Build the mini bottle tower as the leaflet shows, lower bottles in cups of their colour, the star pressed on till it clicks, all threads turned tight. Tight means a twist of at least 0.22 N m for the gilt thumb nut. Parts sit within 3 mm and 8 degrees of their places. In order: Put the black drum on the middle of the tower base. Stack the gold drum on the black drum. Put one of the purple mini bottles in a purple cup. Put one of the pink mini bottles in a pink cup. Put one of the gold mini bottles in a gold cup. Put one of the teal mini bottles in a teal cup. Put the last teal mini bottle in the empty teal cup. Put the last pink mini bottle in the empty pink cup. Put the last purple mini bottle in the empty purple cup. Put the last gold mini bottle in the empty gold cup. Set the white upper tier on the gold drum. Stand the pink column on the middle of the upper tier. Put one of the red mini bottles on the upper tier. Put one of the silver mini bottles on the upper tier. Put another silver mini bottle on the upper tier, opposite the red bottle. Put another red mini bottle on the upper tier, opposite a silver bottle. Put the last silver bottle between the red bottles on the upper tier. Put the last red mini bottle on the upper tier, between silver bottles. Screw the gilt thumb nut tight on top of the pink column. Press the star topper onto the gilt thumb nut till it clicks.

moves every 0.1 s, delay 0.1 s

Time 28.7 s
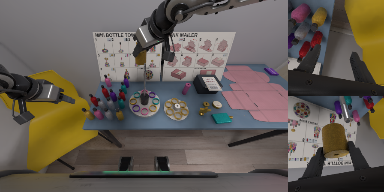C552 R492552347458577548425500434047e580493295 L413591315500594534400500501060e370551240 E500553

R502474472500494501500
R520479473500495500500
R524486478500496500500
R519494485500497500500
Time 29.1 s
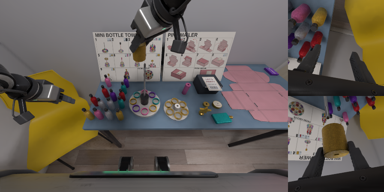C552 R496543336454577545430500429047e589491288 L413591315500594534400500501060e370551240 E500553

R510504492e511501493
R503510497e503500498
R500508500
hold
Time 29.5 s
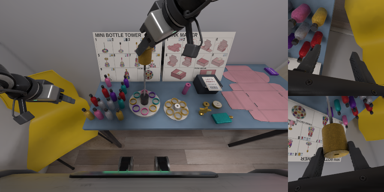C552 R499545334454577544431500428047e592491287 L413591315500594534400500501060e370551240 E500553

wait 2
R500500500
R500502500
R501503500
R501504500
